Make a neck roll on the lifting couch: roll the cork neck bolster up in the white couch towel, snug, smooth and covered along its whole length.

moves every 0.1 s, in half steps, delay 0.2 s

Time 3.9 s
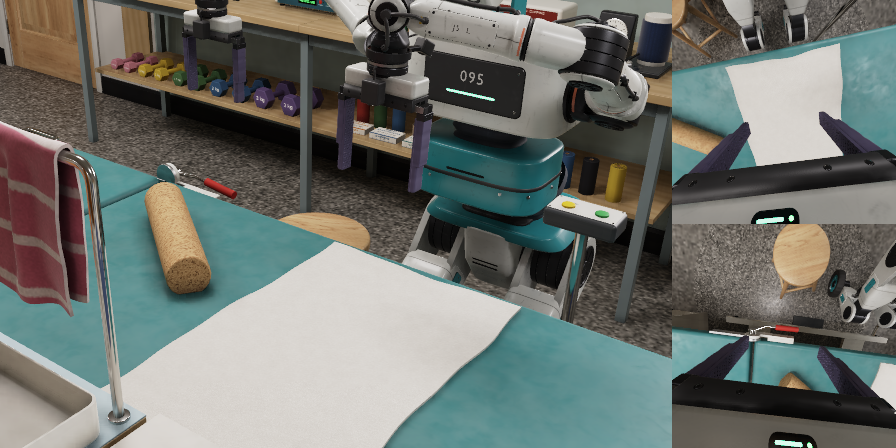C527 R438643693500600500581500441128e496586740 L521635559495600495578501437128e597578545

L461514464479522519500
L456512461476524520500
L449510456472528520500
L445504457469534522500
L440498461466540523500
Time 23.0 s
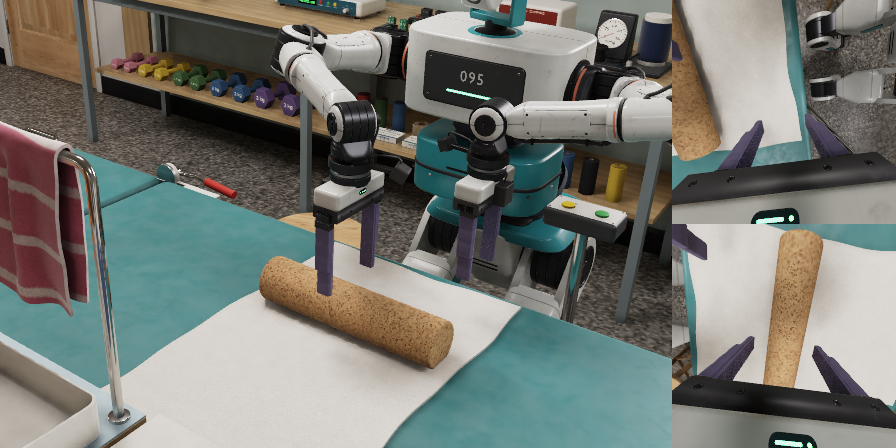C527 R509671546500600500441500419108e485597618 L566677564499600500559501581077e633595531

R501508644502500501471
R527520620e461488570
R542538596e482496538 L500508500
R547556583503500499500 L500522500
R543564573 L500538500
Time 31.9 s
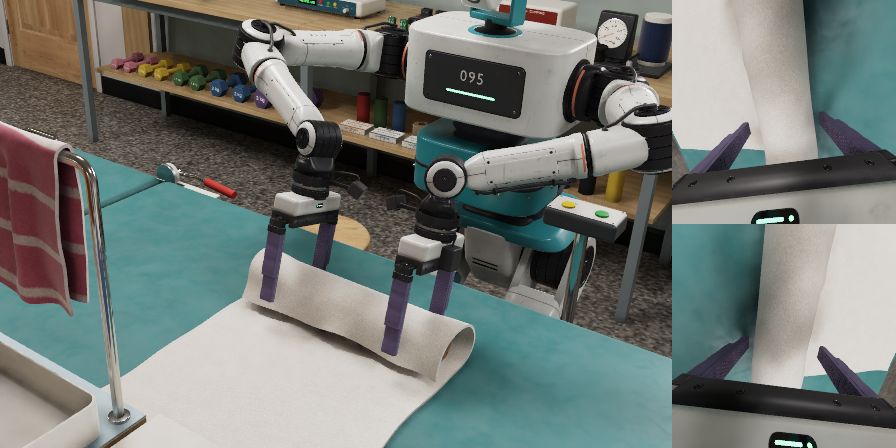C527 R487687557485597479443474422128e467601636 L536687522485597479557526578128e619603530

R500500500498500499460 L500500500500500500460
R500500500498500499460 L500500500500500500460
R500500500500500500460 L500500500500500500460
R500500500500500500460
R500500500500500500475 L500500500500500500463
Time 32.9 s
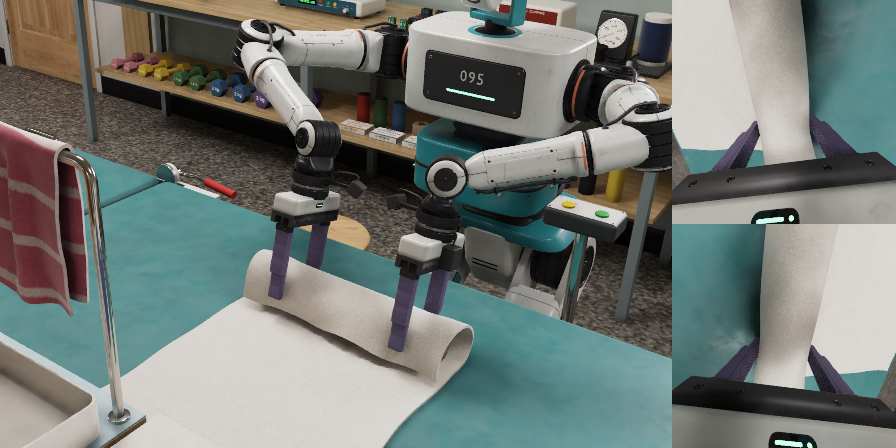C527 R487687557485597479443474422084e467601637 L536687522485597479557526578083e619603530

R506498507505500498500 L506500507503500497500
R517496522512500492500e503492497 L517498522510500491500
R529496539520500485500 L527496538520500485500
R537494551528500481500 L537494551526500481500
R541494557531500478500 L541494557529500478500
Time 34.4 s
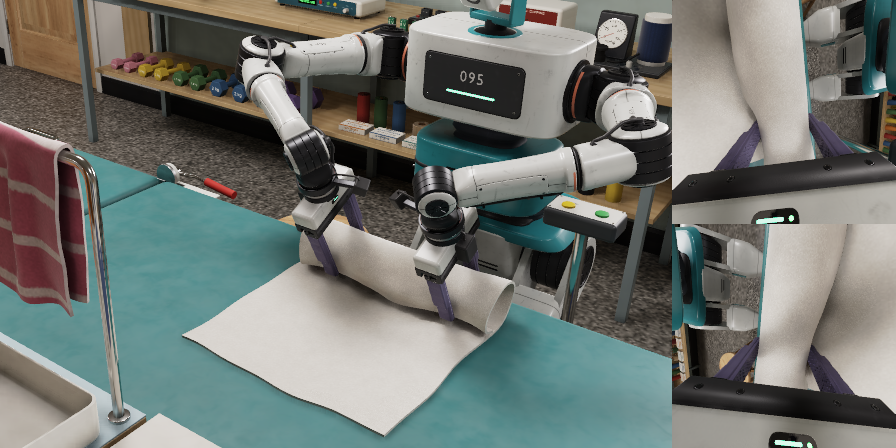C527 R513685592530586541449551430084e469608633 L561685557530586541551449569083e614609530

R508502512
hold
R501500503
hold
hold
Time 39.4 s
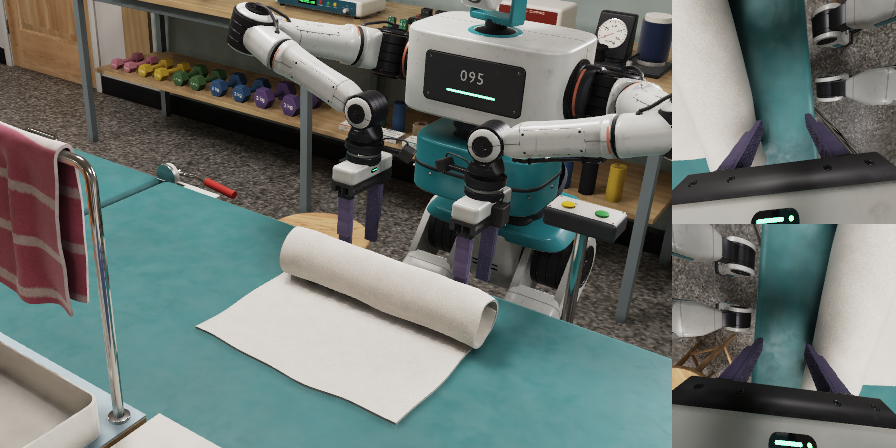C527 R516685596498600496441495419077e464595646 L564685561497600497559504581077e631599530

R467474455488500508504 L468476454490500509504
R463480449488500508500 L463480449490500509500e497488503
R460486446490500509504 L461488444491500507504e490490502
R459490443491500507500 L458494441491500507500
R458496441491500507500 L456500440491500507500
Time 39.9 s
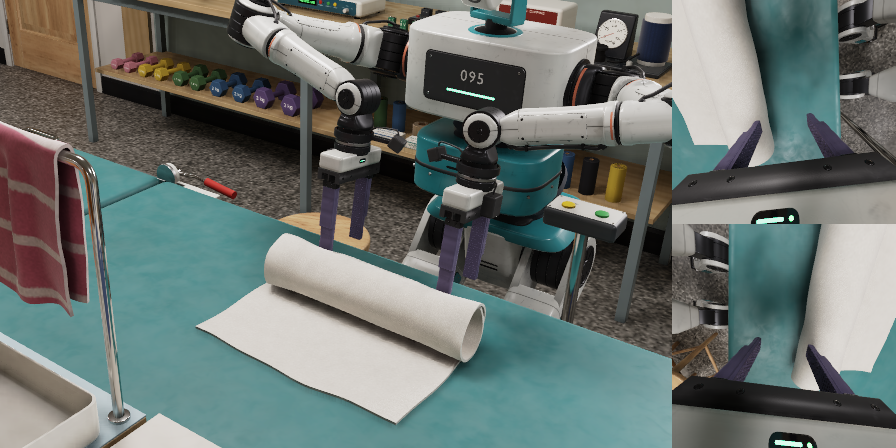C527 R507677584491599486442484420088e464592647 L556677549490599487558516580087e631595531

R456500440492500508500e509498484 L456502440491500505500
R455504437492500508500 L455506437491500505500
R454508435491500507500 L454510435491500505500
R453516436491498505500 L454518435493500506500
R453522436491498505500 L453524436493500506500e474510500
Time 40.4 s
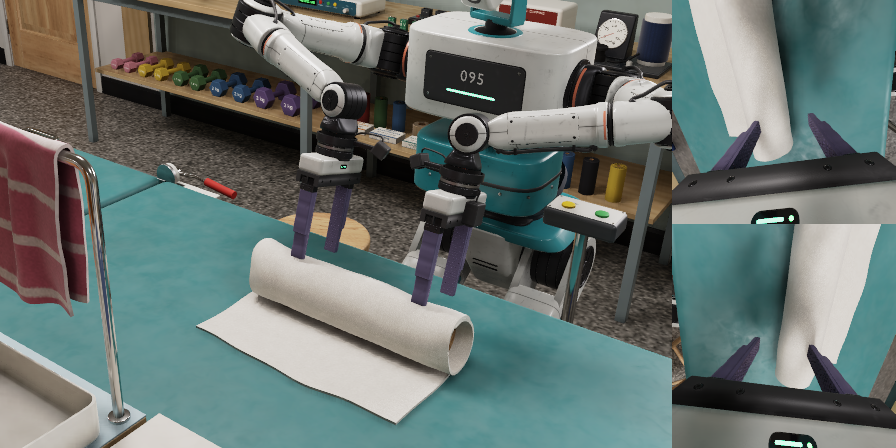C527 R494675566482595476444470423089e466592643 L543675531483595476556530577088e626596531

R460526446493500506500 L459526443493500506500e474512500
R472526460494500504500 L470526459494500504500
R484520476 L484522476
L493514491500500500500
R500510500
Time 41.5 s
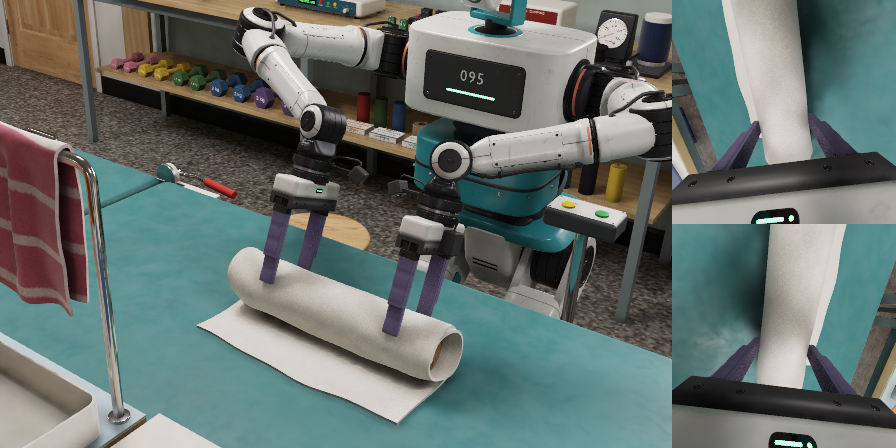C527 R483678551477592468446461425088e468596638 L532678516477592469554538575088e620599531

R463472449493500506497 L463470449491500505497
R462474447491500505500 L462472447491500505500
R462474447491500505491 L460474446491500507491
R461480444491500505500 L459480443491500507500
R458486441491500507492 L457486442491500507492
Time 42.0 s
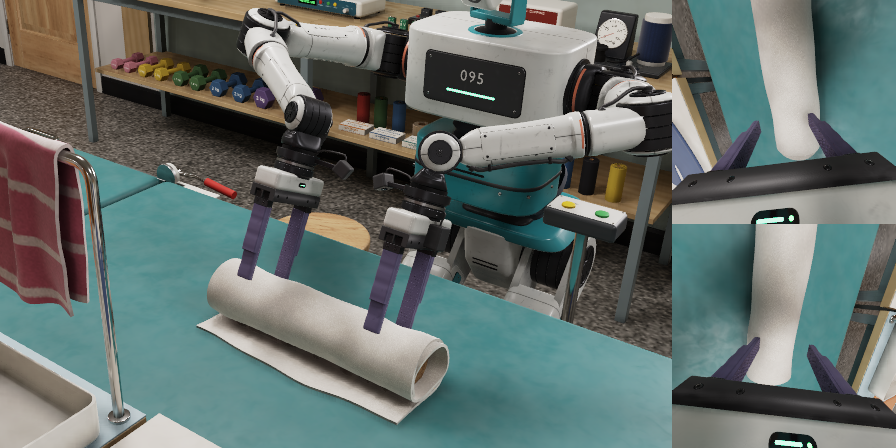C527 R475670540475590464447456427088e470595634 L524670505475590465553543573087e615598531

R458492441491500507500 L457492442491500507500
R458496441491500507500 L456498440491500507500
R455504437491500507500 L453504436491500505500
R456514435492500508500 L453516436491500505500
R457524438493500506500 L456526440491500507500
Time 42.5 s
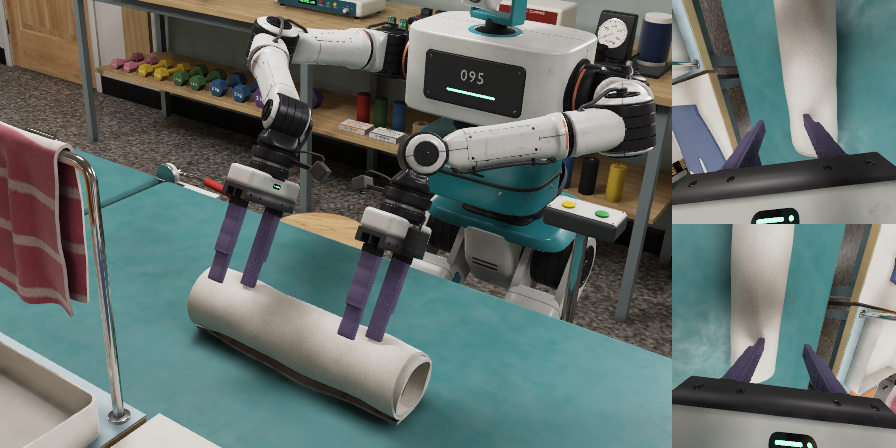C527 R463664523470585458449448431071e477599625 L512664488469585458550552569071e603601534

R464528447491500505500 L463530449491500505500
R473530460494498504500 L473532462494500504500
R486526477497498503500 L483528478
L495522491
R501514498 L500518500
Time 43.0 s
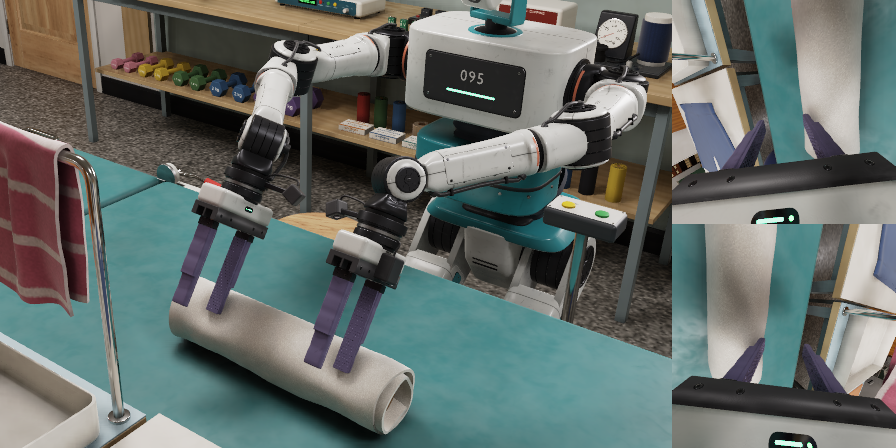C527 R453667510466581452452442434070e485607616 L502667474466581453548558566069e592608538

hold
hold
R504514502
R502510496 L499512497501500498500
R494500489 L493504491
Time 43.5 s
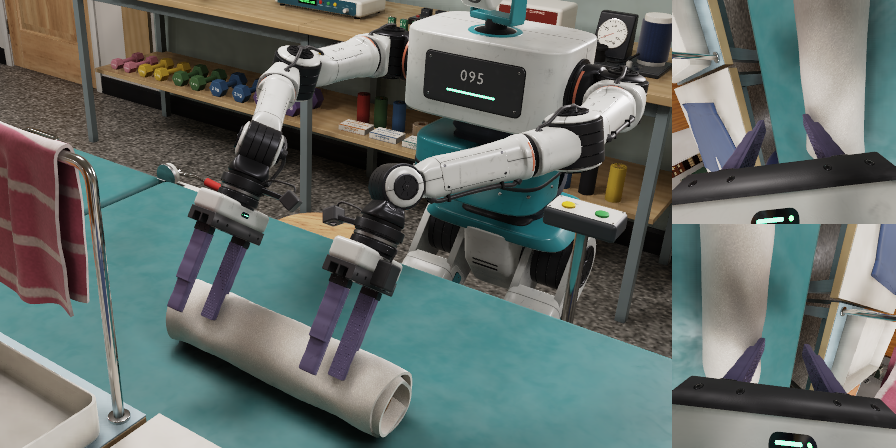C527 R453668509466580452453441435070e485607616 L501668474465581452547559565069e592608539

R496482489501500498504 L495486491501500498504
R506456502 L503458503
R518436523503500497518 L518438525503500497518
R532438546512500492500 L532436546512500492500
R550448567519500486515 L548448566518500488523
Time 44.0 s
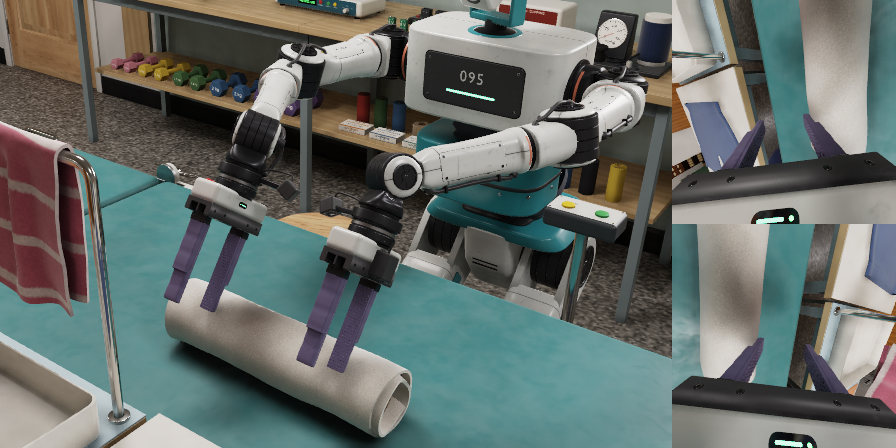C527 R453659510467582453452442434089e486603616 L502660474466582453548557566081e592604539

R560456582522500483500e474442541 L560456584522500483500e546448489
R568460595524500484515e475446544 L568458595525500482515e547450492
R574462601525500482500e476456542 L574462601526500481500
R570468595525500482508e482466538 L570468595523500482508
R558474579522500485500 L559474580520500485500
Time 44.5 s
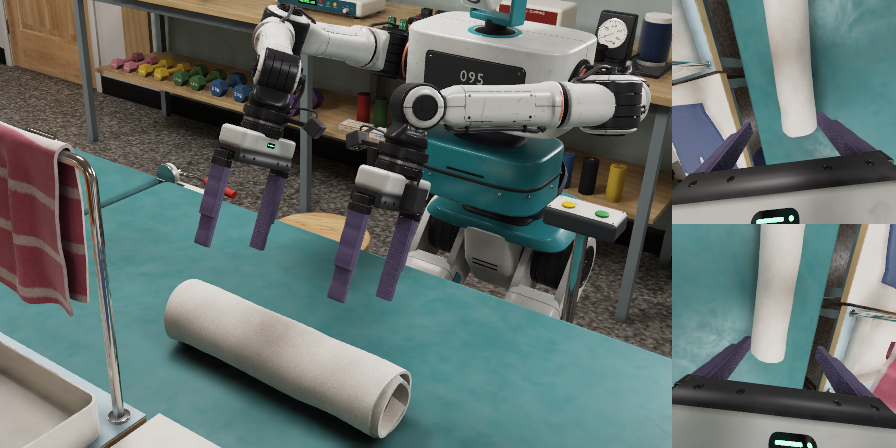C527 R470647532478593469446463425120e478589627 L518647497478593470555537575119e605591536

R540484554515500489500 L540484554515500489500
L518496525
R504502506
L499502502
hold
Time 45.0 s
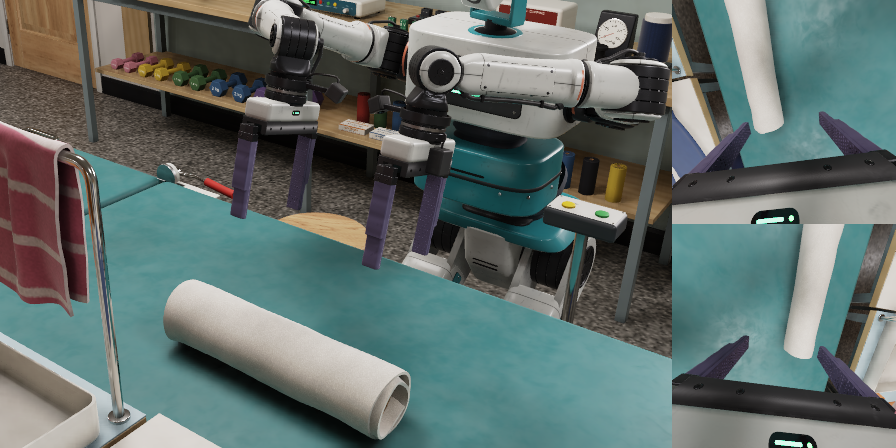C527 R478643544485597479443475422128e476585631 L527643509485597480557525578128e610587536

hold
hold
hold
hold
hold
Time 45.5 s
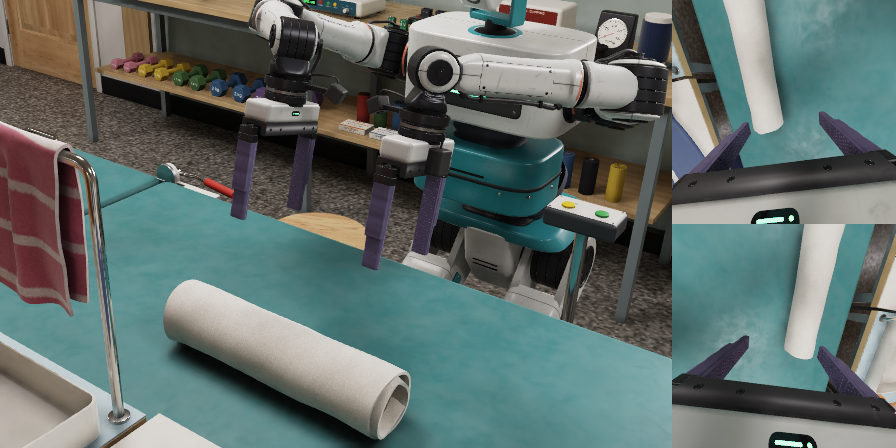C527 R478643544485597480443475421128e476585631 L527643509485597480557525578128e610587536

hold
hold
hold
hold
hold
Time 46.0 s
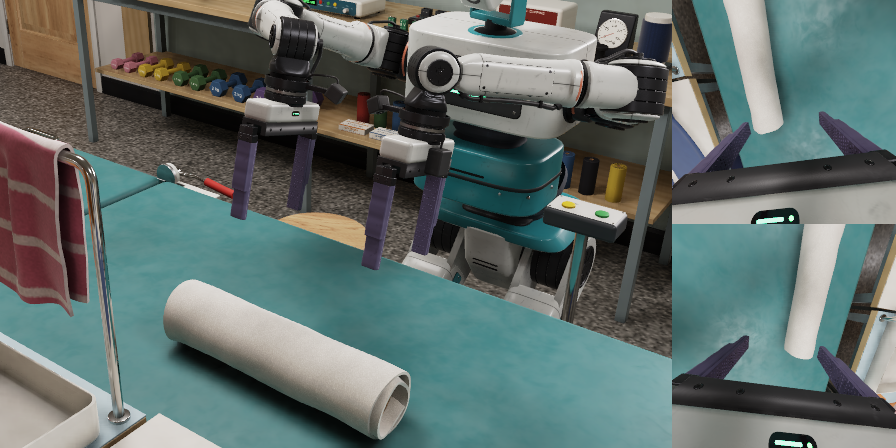C527 R478643544485597480443475421128e476585631 L527643509485597480557525578128e610587536

done
